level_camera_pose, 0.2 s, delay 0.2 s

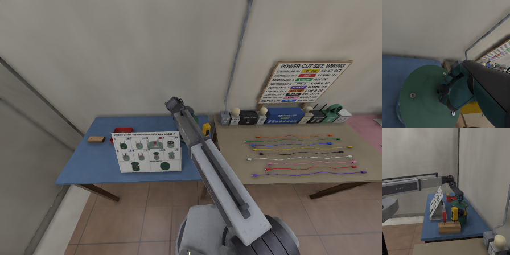R -34 665 649, 0 100 0, 67 0 74, 18, tips 15 29 122, 24 63 123, 4 62 122, -8 28 66, -17 31 57. Base. Camera 893, 0 77 64, 100 0 0
R491666412500600500567500574018t500500500i500500500m500500500r500500500l500500500 B500500500

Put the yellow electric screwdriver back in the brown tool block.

R491665413500600500564500577003t504533483i496480493m501484492r500501498
